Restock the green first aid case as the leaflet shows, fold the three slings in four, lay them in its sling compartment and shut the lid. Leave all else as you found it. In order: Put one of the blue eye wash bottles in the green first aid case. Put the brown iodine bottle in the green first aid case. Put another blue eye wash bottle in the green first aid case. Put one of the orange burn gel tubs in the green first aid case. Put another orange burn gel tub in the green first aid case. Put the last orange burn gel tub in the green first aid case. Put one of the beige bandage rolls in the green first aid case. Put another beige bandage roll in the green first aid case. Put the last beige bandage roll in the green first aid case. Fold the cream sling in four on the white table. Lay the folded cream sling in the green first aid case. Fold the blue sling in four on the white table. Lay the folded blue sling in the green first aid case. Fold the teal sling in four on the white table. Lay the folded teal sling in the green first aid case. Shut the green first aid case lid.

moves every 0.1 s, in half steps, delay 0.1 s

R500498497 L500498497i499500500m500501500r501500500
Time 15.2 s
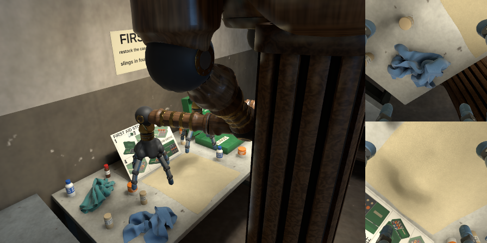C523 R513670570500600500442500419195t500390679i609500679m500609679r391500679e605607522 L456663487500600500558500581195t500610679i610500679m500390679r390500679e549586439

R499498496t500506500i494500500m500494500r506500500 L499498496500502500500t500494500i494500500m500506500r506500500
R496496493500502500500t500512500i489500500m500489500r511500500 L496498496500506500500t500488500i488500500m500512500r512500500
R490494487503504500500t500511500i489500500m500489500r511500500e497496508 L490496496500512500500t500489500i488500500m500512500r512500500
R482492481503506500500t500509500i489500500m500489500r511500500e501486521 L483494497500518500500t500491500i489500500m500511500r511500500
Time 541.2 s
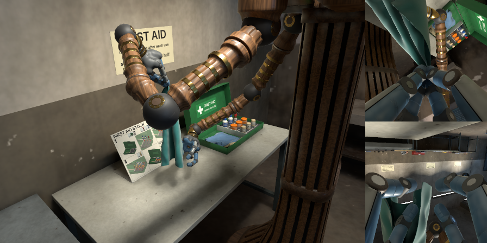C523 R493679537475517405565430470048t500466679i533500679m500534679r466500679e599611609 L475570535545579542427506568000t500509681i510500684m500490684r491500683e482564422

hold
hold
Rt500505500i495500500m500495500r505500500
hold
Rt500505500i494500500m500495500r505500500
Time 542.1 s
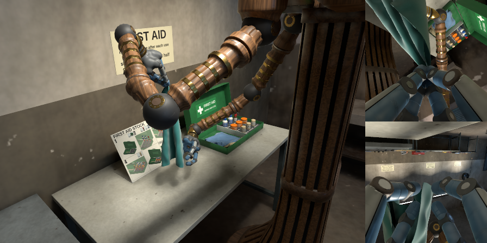C523 R493679537475517405565430470032t500474679i526500679m500526679r474500679e599611609 L475570535545579542427506568000t500509681i510500684m500490684r491500683e482564422

Rt500505500i494500500m500494500r506500500
Rt500505500i494500500m500494500r506500500
Rt500505499i494500499m500494499r506500499
Rt500505500i493500499m500494499r506500499
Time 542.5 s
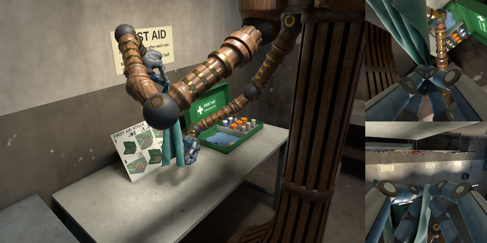C523 R493679537475517405565430470018t500481679i518500680m500519680r481500680e599611609 L475570535545579542427506568000t500509681i510500684m500490684r491500683e482564422

Rt500505500i494500499m500494499r506500499
Rt500504500i495500500m500495500r505500500
Rt500505500i495500500m500495500r505500500
Rt500506500i494500500m499494500r506500500
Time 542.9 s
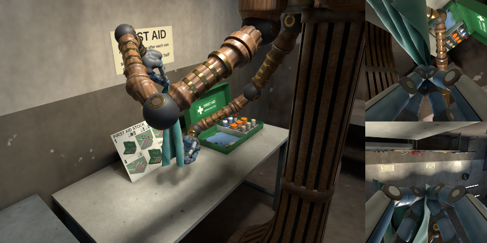C523 R493679537475517405565430470009t500485679i513500679m501514679r486500679e599611609 L475570535545579542427506568000t500509681i510500684m500490684r491500683e482564422

Rt500506499i492500500m499493499r507500499
Rt500508499i490499500m499491500r509501501
Rt500503498i491499498m499489499r511501499
Rt500507497i490499495m499486497r511501496
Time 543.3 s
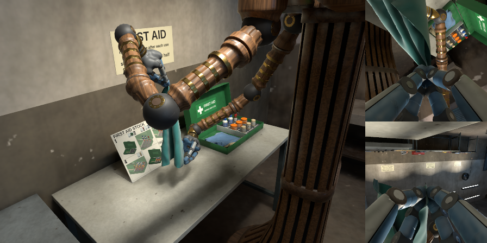C523 R493679537475517405565430470006t500488681i512501684m501513683r488499683e599611609 L475570535545579542427506568000t500509681i510500684m500490684r491500683e482564422

Rt500517490i473499486m499474486r526501486
Rt500526484i462499477m499462475r539502476
Rt500530481i455499470m499457469r546503470
hold
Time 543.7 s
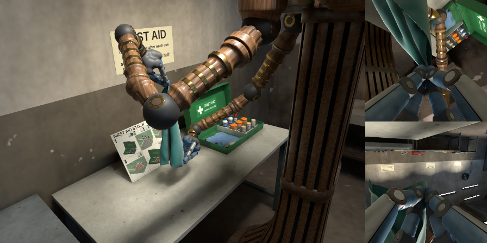C523 R493679537475517405565430470002t500488681i509500683m501510683r489496684e599611609 L475570535545579542427506568000t500509681i510500684m500490684r491500683e482564422

Rr545503469
hold
hold
hold
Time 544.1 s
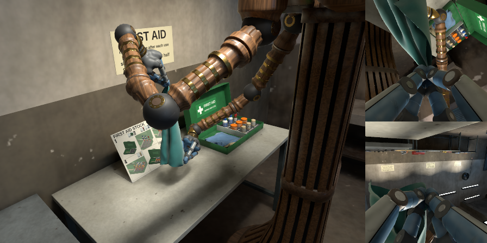C523 R493679538475517405565430470002t500490680i508502683m500512684r489498684e599611609 L475570535545579542427506568000t500509681i510500684m500490684r491500683e482564422

hold
hold
hold
hold
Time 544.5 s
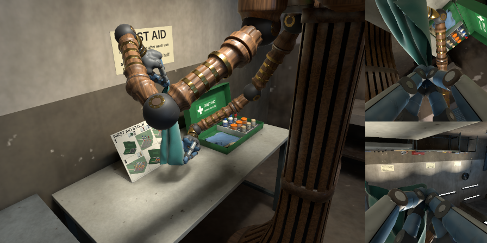C523 R493679537475517405565430470002t500490680i508503683m499512684r489498684e599611609 L475570535545579542427506568000t500509681i510500684m500490684r491500683e482564422

hold
hold
hold
hold
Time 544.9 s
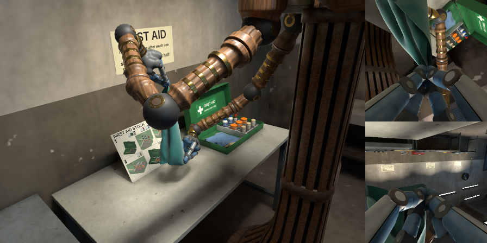C523 R493679537475517405565430470002t500490680i508503683m499512684r489498684e599611609 L475570535545579542427506568000t500509681i510500684m500490684r491500683e482564422

hold
hold
hold
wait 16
R507494501 L503500497500498500500
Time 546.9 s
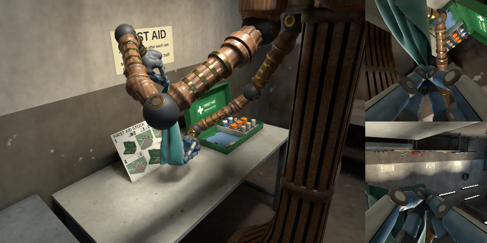C523 R493679537475517405565430470002t500490680i508503683m499512684r489498684e599611609 L475570535545579542427506568000t500509681i510500684m500490684r491500683e482564422

R510488504501500499500 L501504493
R517482509504502499500e530504519 L500508483497494500500
R524476513506504497500e547508519 L497512477496492499500
R531468517507504496500e558514507 L496516473496490499500
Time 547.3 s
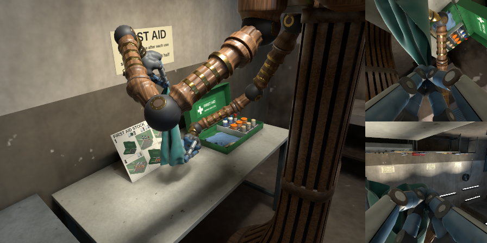C523 R494677538474519405564430469002t500490680i508503683m499512684r490498684e604612611 L474571533544579543425507566000t500509681i510500684m500490684r491500683e484565421

R532464519507504496500 L495518469494488497500
R532464519507504496500 L495518466493488499500
R534466517507504496500 L493518467493488499500
R532466519507504496500 L492518469494488497500
